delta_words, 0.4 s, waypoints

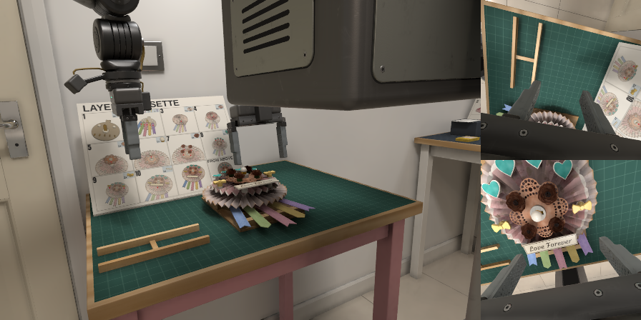R 41 150 683, 8 98 -17, 90 0 44, 110. L -222 107 597, 1 100 0, -44 1 90, 59. Base. Camera 279, -1 22 97, 100 5 0

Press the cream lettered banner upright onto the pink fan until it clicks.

R right 41 up 79 away 67 tipaway 8 tipleft 4 L right 1 tipaway 0
